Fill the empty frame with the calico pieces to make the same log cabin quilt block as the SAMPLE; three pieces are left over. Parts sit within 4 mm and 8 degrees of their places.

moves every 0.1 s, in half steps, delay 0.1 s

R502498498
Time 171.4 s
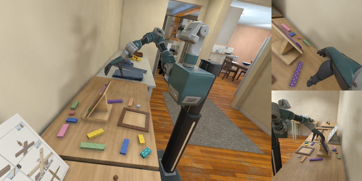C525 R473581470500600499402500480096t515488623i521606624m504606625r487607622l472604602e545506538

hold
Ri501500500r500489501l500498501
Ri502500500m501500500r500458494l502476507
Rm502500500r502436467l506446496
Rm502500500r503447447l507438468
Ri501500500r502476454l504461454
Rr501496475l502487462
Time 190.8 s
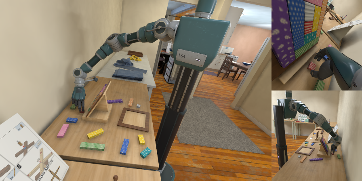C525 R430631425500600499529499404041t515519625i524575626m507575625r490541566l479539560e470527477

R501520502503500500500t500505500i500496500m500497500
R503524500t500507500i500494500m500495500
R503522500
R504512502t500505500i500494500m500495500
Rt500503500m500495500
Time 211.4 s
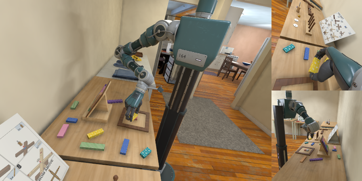C525 R514607391500600500447500415055t515510624i523580626m507581625r490541556l478541551e484544481

R461518544500538503500
R468520549501536502500
R481520553501536502500
R493522559501538502500
R506520559500538500500
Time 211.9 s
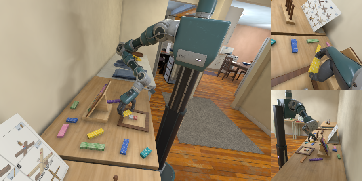C525 R505612404500600500421500439055t515511624i523580626m507581625r490543556l478541551e486539488

R516518559500538500500e522502521
R525518557501538502500e529510520
R528518554501536502500
R531520555501536502500t501510500m500495500r499500500
R533522553501538502500
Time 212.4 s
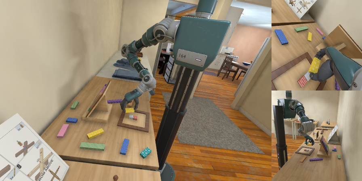C525 R510617420500600499405500470055t515511624i523580626m507581625r490543556l478541551e494540494

R533524551500538500500
R531528545500536500500
R526532536501532502500
R520534525501526502500e532520502
R512528511502520499500
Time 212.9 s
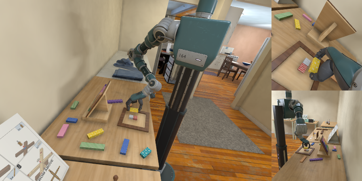C525 R517625432499600499400499503055t515510624i523580626m507581626r490543556l478541551e507545499

R505520503502514499500t500511499
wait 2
R500500497
hold
Rt501510500
Rt501509500i500496500
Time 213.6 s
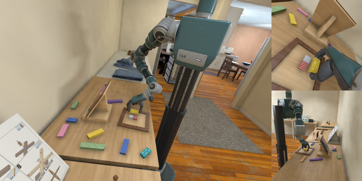C525 R518628433500600500401500511055t515510624i523580626m507581626r490543556l478541551e511548499

hold
R500500497t501511499i500495499
Rt500513499i499494499m499494499
Rt500514498i499493499
Rt500513499
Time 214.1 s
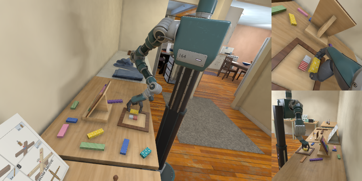C525 R518628433500600500401500511055t515511625i524581625m507581626r490543556l478541551e511548499

Rt501512499i500494500
R499506498t501510500i500495500m500495499
R499518498t500509500
R497524497t500508500m500496499
R499524496t500510499m500495499
R502518496t500514499i500494500m500494499
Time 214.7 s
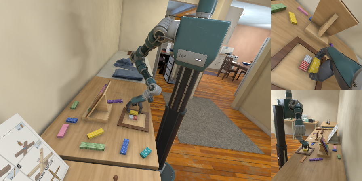C525 R518632433500600500401500511056t515510625i523580626m506581626r490543556l478541551e512549498

R503514495t500516498i500493499m500493498
R501510494t500515498
R501506494t501513499m500494499
R500504497t501511499i499495499
R502502499t501510500i499495500m500495500
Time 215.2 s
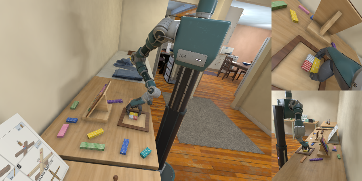C525 R518635432500600500401500511055t514511624i524580625m506581625r490543556l478541551e513551497

Rt501509500i499496500m500495499
R502500499500500500500
hold
Rt501505500i500498500m500498500
Rt499500500i501500500m500500501
Rt500499500i500501500m500501500
Rt500498500i500502500m500502500
R502494499t500498500i500502500m500502500
R500484497t500497500i500503500m500503500
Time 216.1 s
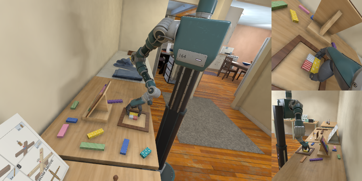C525 R518635432500600500401500511059t514509625i524582625m507583626r490543556l478541551e513551497

R502470493500498500500t500496500i500505500m500506500r500499504l500500502
R504454486500494500500t501497500i500505500l500499503
R511450463500488500500t501497500i500505500m500505500r500498507l501498506e485502491
R522460431500476500500
R529474408500468500500r500500504l500500503
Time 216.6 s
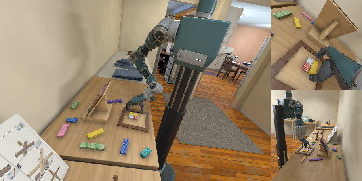C525 R519626429500600500400500506069t515505625i524588626m507589626r490541560l478540554e511550497

R531488401500466500500r500500502l500500502
R531498398500466500500r500500502l500500502
R531502401500466500500e504548435
R531502401500466500500r500500502e499544432
R530502399499466498500e501538430
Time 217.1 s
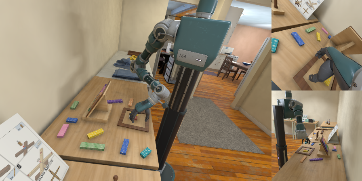C525 R527623400499600500404500472072t515503625i524590626m507590626r490541565l478539559e514564483

R532502400499466498500e502534429
R531502401500466500500
R531504401500464500500r500499500
R531506401499466498500
R530514412499468498500
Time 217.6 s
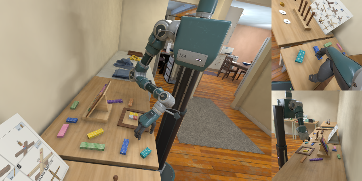C525 R535624373500600500418500443072t515503625i524590626m507590626r490540566l478540559e515573462

R524526427499472498500e494510441
R517530451500478500500
R508530475500486500500
R505522493499492498500
R504510499
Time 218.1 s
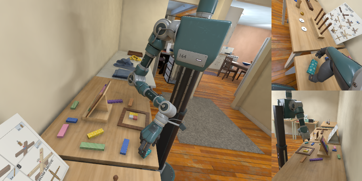C525 R539631359500600501431501428072t515503625i524590626m507590626r490540566l478540559e514576449

hold
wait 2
R501500502
hold
R503500503
R503500503
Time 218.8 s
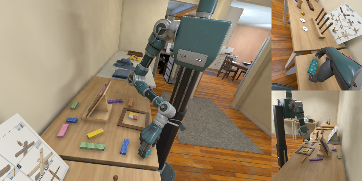C525 R539631359501600500432500427072t515503625i524590626m507590626r490540566l478540559e514576449

hold
hold
R497504503
R491508505500500503500
R494518505
R500524503t500502500i500498500m500498500
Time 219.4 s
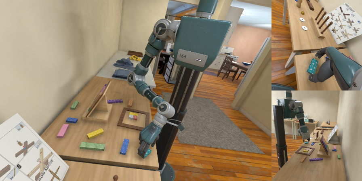C525 R538632359500600500432500427072t515503625i524590626m507590626r490540566l478540559e514576450

R503520500t500508500i500496500m500492500
R504512499t500509500i500496500m500495500
R503506500t500504500i500496500m500495500
Rt500503500i500495500m500496500
Rt500502500m500496499
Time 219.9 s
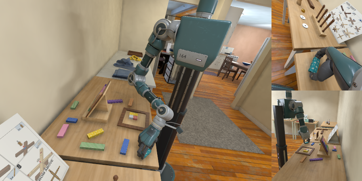C525 R538636360499600500432500427060t515511625i524586626m507585626r490540566l478540559e514576450

Rt500502500i500499500m500498499
Rt500508500i500498500m500497499r500501498l501500499
Rt500514499i500496500m500495499r500500497l501500497
Rt500514499i500495500m500494499
Rt501514498i499493499m500492498r500500497
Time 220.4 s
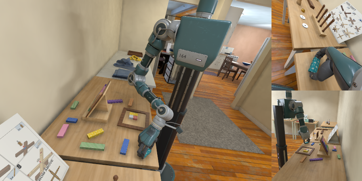C525 R538637360499600500432500427056t515512625i524583626m507583625r490540565l479540558e514576450

Rt501514498i499492499m499491498r500500497l501500498
R503500497l501501498
Rm500492499r500500497l500501498
hold
Ri500494500r500501497l500500498
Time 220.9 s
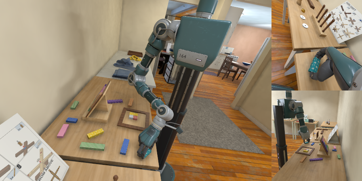C525 R538637359499600500432500427055t515512624i523582625m506582625r490540560l479540554e514576450

Rt500513499m500493499l500501498
R503494500t500512499i500495500r500501498
R503482500m499494499r500501498l500501498
R501466507500498500500e484494505
R501450517500494500500r500501499
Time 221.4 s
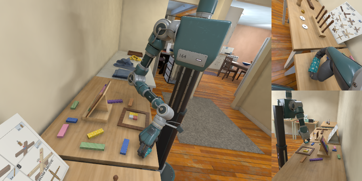C525 R538634360499600500432500427055t515512624i524582625m506582625r490541557l478542551e514576450

R497448541500488500500r500502499
R493456572500480500500
R489470596500474500500
R489484604500472500500e429434585
R488494607502472499500
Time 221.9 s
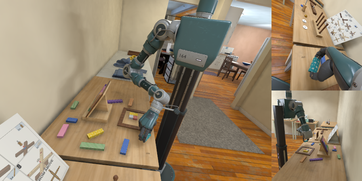C525 R536623377499600499445499417055t515512624i524582625m506582625r490543556l478542551e504569463

R487496605502472499500
R490496606502472499500
R490496606500472500500
R488498607500472500500
R488500607500472500500
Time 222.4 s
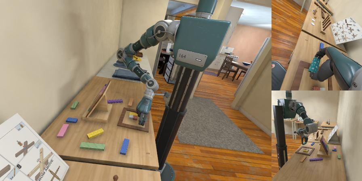C525 R532622405499600500469499405055t515512624i524582625m506582625r490543556l478542551e488546483

R489510596502474499500
R491522579502478499500
R494528553502484499500
R497530528500488500500
R500522510500492500500
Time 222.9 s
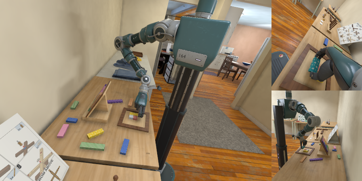C525 R530626426500600500489500401055t515512624i524582625m506582625r490543556l478542551e481528491

R501510502
hold
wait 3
R502500496
hold
hold
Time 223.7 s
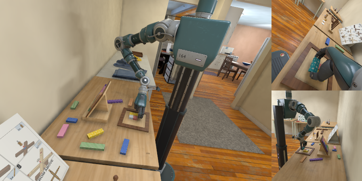C525 R530629427500600500491500400055t515512624i524582625m506582625r490543556l478542551e481528491

hold
R502510499
R502520499
R502524499e502514493
R500522500
R499516498
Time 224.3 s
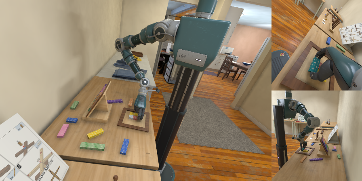C525 R530631427500600500491500400055t515512624i524582625m506582625r490543556l478542551e482531490

R497510500
R497508500
R500506500
R502502499
hold
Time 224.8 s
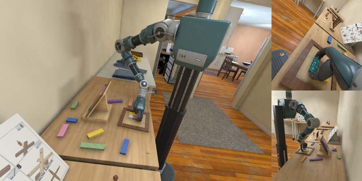C525 R529635427500600500491500400055t515512624i524582625m506582625r490543556l478542551e482532490

hold
Rt501506500i499497500m500497500
Rt500501500i500500501m500499500
Rt500499500i500501500m500501500
R502498499t500499500i500502500m500502500
R502490499t500498500i500502500m500502500
R500478497t500497500i500503500m500503500
R500462490t500495500i500504500m500505500r500498504l500499503
R497448477t500497500i500502500m500503500r500499504
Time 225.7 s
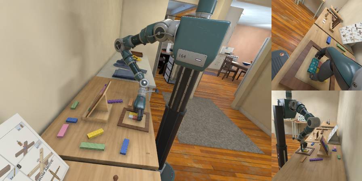C525 R529633427500600500491500400061t515509625i523585626m506585625r490543556l478542551e482531490

R486452447500502500500t500493500i500507500m500507500r500498507l501498506
R478466418t500489500i500511500m500511500l500499504
R475484402500504500500t500484499i500515499m500516500r499500504l500500503
R474496398t500487499i500511499r500500502l500500502
R474500398500502500500i500507499m500507500r500500502
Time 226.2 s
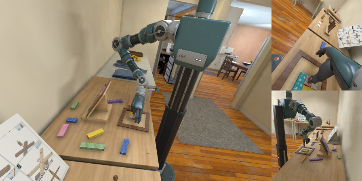C525 R524623409500600500489500401093t515493624i524601625m506601626r490541564l478540557e478530486

R473502399501502502500e490542446
R473502399500504503500l500500501e491540441
R474504398498504501500r500499501
R476506399
R474510403500502500500
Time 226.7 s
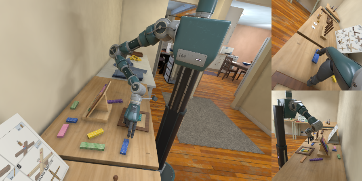C525 R516624381500600500486500401096t515489623i524605625m506605626r490540566l478540559e477542471

R478518418500504500500l501499501
R486528437
R492532465
R499526486
R502516499
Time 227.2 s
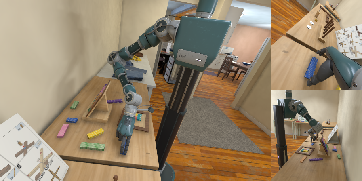C525 R511630364500600501485501401096t515489623i524605625m506605626r490540566l479539560e478551457

hold
R503500500
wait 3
R504498502
hold
R503500503
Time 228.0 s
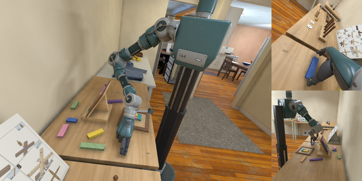C525 R511631364500600500485500401096t515489623i524605625m506605626r490540566l479539560e479552457

hold
hold
hold
R498502501
R494506502500498500500
R497514503e495498497
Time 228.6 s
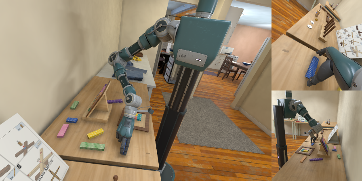C525 R511632365500600500485500401096t515489623i524605625m506605626r490540566l479539560e479552457

R501522502t500507501i500497501m500498500e501504494
R503520500t500509501i500495501m500496500
R503512500m500496500
Ri500498500m500495500
R503502500t500501501i500505499m500495500
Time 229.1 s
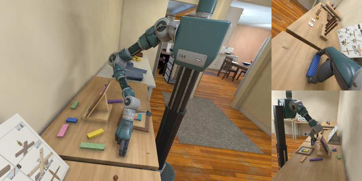C525 R510636365500600500485500401089t515496624i523599626m506602625r490540566l479539560e479553456

hold
Rt500507501i500503499m501500500
Rt500513501i500499500m500498500r500501498l500501498
Rt500517501i500496501m500494500r500500497l501500497
R503498500i500496501m500492500
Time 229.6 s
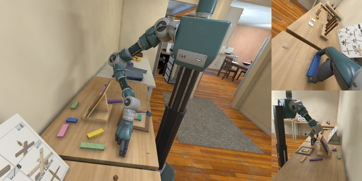C525 R510636365500600500485500401087t515498625i523600626m506599625r490540566l479539559e479553456

R503488500r500500497l501500497
R503476500t501514501i500496501r500500497
R503456500498504501500l500500498
R504442502498512501500r500500497l500500498
R508432504500522500500
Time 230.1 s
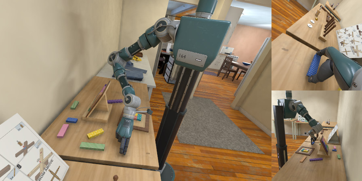C525 R510631365500600500484500401086t515499625i523600626m507599625r491540561l479539555e478551457

R512428506500532500500r500500497l500501498
R518426506501536502500e505506503
R527430512501536502500e510512497
R539440517500536500500r499501499l500501498
R551454526500536500500
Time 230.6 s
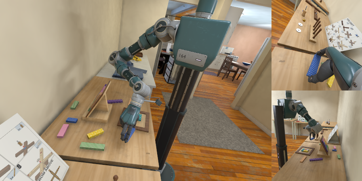C525 R513614367500600500461500408086t515499625i523600626m507598625r491540558l479540553e479552459

R560472534501536502500
R562490540501536502500m499492501r500502499l500501499
R563508544501536502500
R560518546501536502500e564542510
R553522553500536500500
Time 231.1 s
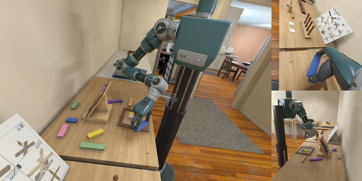C525 R528606376500600500430500429086t515499625i523600626m506598626r490542556l478542551e494564460

R539524558498534501500
R521526565501534502500
R504526569501536502500
R487526567500536500500e510484548
R474524564500536500500e496478547
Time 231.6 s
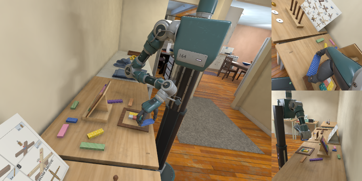C525 R536613392500600500410499456085t515499625i523599626m506598626r490542556l478542551e507568469

R465522562501536502500
R462524558501536502500
R463528556500536500500
R463530553500534500500
R468534541501530502500
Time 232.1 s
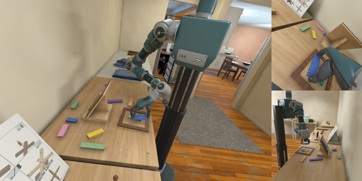C525 R527620409500600499401500488085t515499625i523599626m506598626r490542556l478542551e507562481

R477536529501526502500e500492510
R487530516500520500500
R494522505500514500500
hold
hold
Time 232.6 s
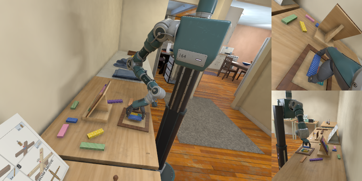C525 R521628416499600499401500510085t515499625i523599626m506598626r490542556l478542551e508560484

R502500499
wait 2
Rt499514501m501493500r500501499
hold
R500500497
hold
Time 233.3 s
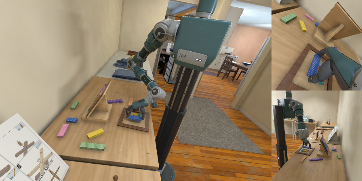C525 R521629416499600499401499511085t514499625i523599626m507598626r490543556l478542550e508560484

hold
hold
R502510499502502499500
R502520499502504499500
R502522499t501514501i500496501m499492500
R503520500
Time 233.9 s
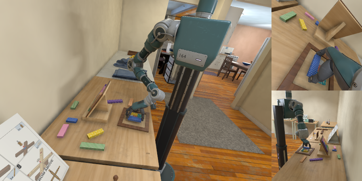C525 R521631416500600500401500512085t514499625i524599626m507598626r490543556l478542550e509561483

R503516500
R503512503
R503506503
R501504502
hold
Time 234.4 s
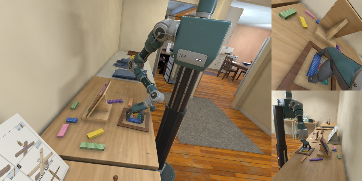C525 R521635417500600500401500512085t514499625i524599626m506598626r490543556l478542550e510562483

hold
R502502499t501511501i500497501m500495500
Rt500504500i500499500m500498500
Rt500499500i500501500m500501500
R502498499t500499500i500501500m500501500
R502490499t500499500i500502499m500502500
R500478497t500498500m500503500
R494462489500496500500
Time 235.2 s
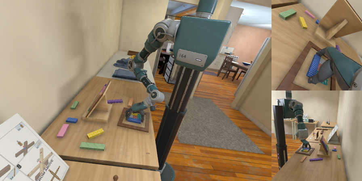C525 R521634417500600500401500512089t514496624i524600626m506600626r490543556l478542550e510561483

R487450477500490500500t500497500i500503500m500501500r500499502l500499501e471490495
R471450457500480500500t501495499i500503499m500503499r500498506l501498505e455488482
R457456440500468500500t501495499i500503499r500499505l500498504
R448466429500462500500m500503500r500499503l501498506
R444474427502462499500i500503499r500498504
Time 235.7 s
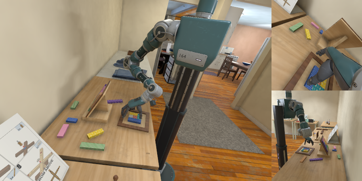C525 R513621407500600500400500494096t515490623i523601626m506604625r490541561l478540554e501559481

R442480428500464500500l501500504
R439482431500464500500l500500502e442470472
R436484433500462500500r500500502e439462475
R433484436499462498500l500500501e445458480
R430486441499464498500e450456486
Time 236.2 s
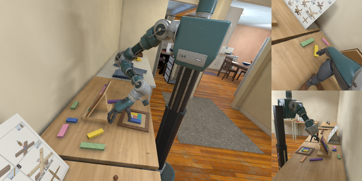C525 R496616388500600501409500459096t515489623i523602625m506605625r490539565l479539559e487553473

R426484446498464501500r500501501e451450490
R423484454498462501500
R419484463499462498500
R415484474499464498500
R411482482499464498500
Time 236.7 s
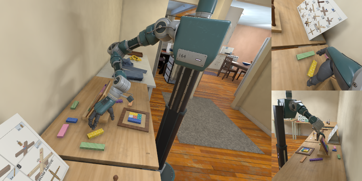C525 R475612375500600501428501430096t515489623i523602625m506605625r490540566l479539560e474540470

R410484490500462500500
R412484496500464500500
R420486500499468498500
R428490503497470500500
R438494506498474501500
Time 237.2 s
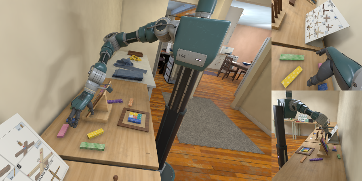C525 R451609373501600501455501411096t515489623i523602625m506605625r490540566l479539560e467526470

R448498506500478500500
R455500505500480500500
R460504504500482500500
R463508504500484500500
R467510506500484500500
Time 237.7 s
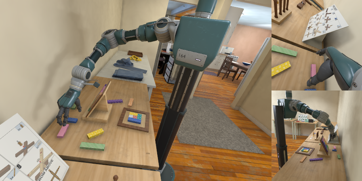C525 R437609375501600501473501404096t515489623i523603625m506605625r490540566l479539560e464521467

R468514505498484501500
R471518503498484501500
R473528504500482500500
R474536506500480500500
R478546505500476500500
